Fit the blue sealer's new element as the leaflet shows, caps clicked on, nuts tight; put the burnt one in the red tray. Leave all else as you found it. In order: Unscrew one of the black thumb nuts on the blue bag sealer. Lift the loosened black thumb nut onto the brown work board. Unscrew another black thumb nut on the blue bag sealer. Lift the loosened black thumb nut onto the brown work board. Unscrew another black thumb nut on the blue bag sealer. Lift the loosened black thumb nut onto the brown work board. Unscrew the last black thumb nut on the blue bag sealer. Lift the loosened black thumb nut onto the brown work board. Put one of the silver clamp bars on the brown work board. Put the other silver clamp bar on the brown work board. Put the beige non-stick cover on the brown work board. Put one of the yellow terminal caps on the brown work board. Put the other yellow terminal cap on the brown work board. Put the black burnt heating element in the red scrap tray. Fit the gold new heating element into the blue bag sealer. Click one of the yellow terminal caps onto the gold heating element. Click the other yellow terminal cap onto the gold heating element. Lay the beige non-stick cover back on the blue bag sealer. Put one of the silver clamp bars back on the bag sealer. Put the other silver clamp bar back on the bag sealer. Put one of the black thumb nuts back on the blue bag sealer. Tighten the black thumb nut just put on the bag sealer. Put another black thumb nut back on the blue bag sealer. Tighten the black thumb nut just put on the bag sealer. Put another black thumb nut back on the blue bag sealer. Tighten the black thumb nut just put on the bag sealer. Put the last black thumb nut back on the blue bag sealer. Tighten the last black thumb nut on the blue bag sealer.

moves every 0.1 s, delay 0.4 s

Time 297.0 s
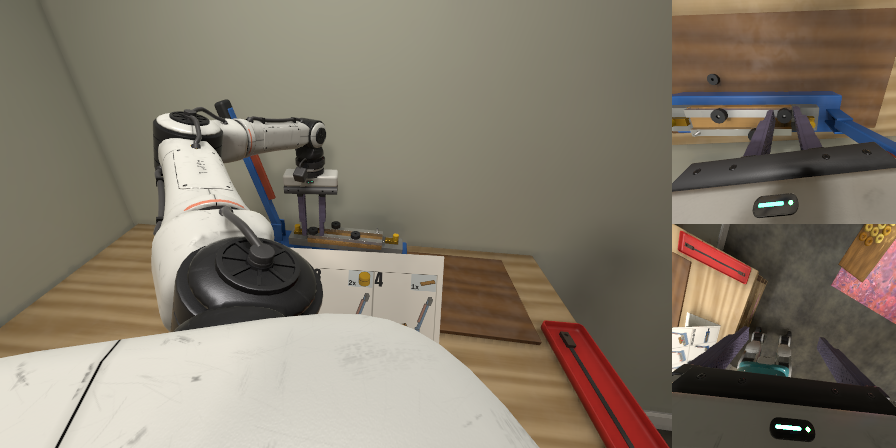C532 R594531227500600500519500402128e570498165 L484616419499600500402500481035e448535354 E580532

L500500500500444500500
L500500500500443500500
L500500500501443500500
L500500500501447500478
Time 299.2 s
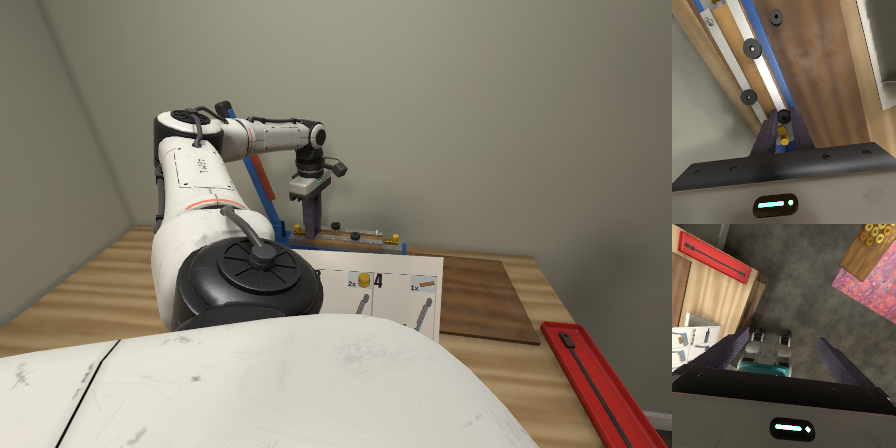C532 R594531227500600500519500402128e570498165 L484616418500600500449500414023e448536354 E580532

L500500501500517500500
L500499501500520500500
L500499501500533500500
L500499501500547500500
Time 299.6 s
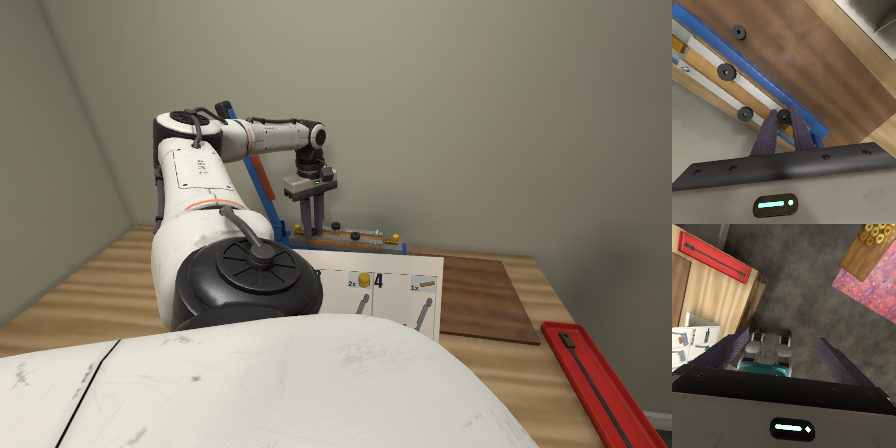C532 R594531227500600500519500402128e570498165 L484616418500600500420500441023e448536354 E580532

L500499501500553500500e500505501
L500499501500554500500
L500499501500554500500
L500499501500552500500
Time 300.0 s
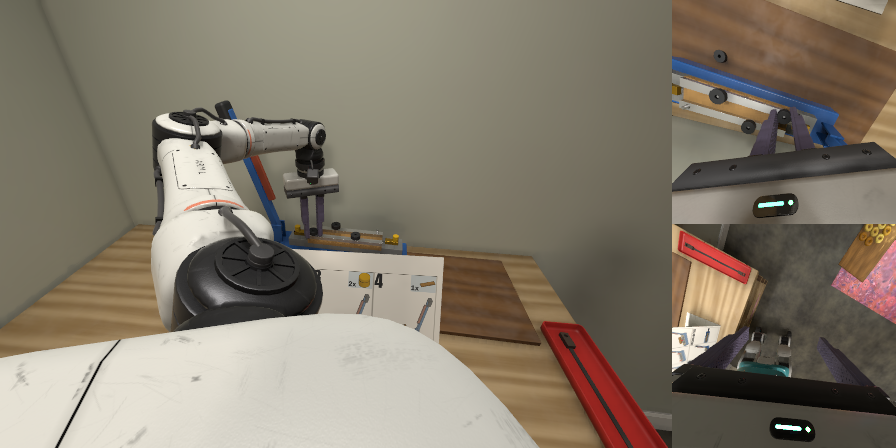C532 R594531227500600500519500402128e570498165 L484616418500600500402500480023e448536354 E580532

L501499501500539500500
L501499501500525500500
L501499501500519500500
L501499501500518500500
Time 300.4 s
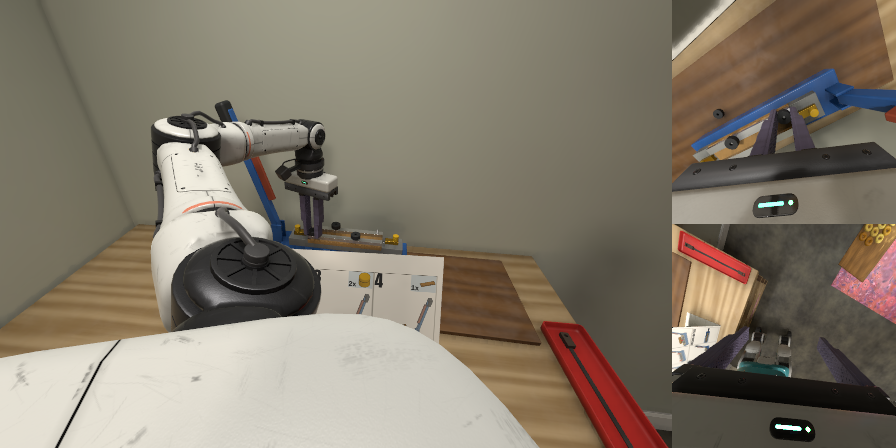C532 R594531227500600500519500402128e570498165 L484616418500600500419500559023e447537354 E580532

L501499501500518500500
L501499501500521500500
L501499501500534500500
L501499501500547500500
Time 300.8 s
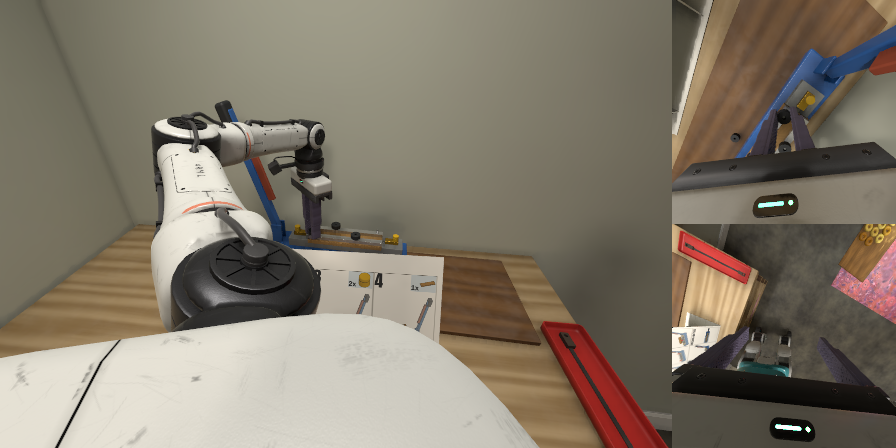C532 R594531227500600500519500402128e570498165 L484616418500600500451500587023e447538354 E580532

L501499501500553500500e500505500
L500500500500493500500
hold
hold
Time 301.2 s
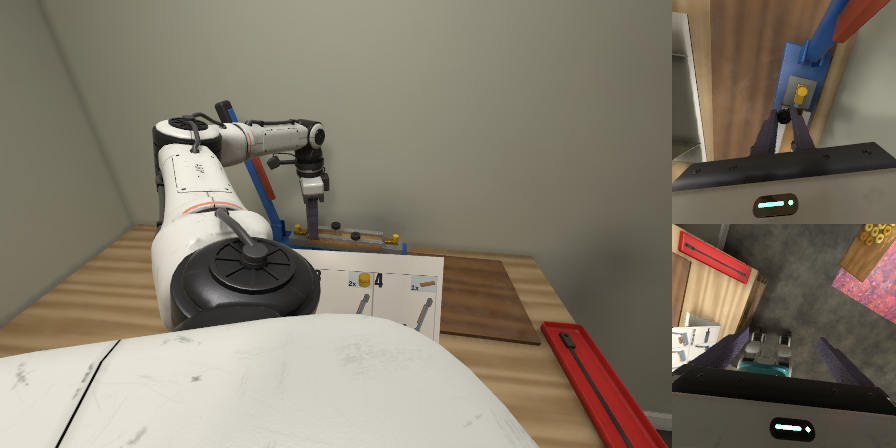C532 R594531227500600500519500402128e570498165 L484616418500600499499501600023e447538354 E580532

hold
hold
L500500500500518500500
L500500500500534500500
